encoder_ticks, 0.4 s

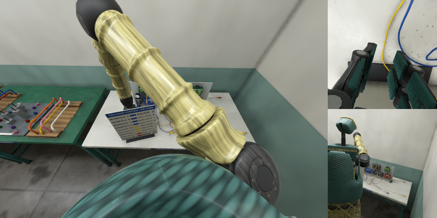R joints 121 -12 0 104 20 -17 24, 703 -130 126, 1 0 -100, -54 -84 0, 30. Torso joints 828. Base. Head -34 49. Camera 115 -43 873, 54 -36 -76, -56 -83 0
3423,1916,2052,3231,2271,1856,2321,30,828,0,0,2048,1663,2610

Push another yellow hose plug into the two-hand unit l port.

3371,1921,2050,3204,2268,1881,2315,30,828,0,0,2048,1664,2610
